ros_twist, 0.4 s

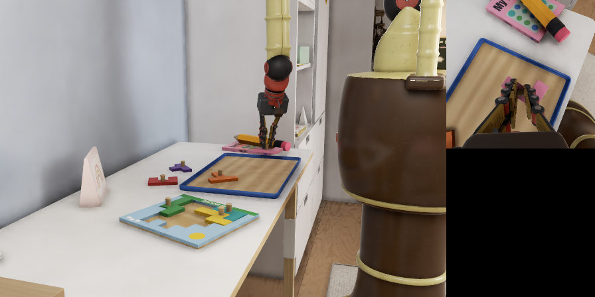R 463 -95 89, 25 -33 -91, -81 -58 -1, 12. Camera -53 1347 400, 42 -88 -22, -91 -42 -1

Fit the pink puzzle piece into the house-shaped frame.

twist: {linear: {x: 0.008, y: 0.209, z: 0.002}, angular: {x: -0.01, y: 0.02, z: 1.25}}
gripper: {position: 0.007}
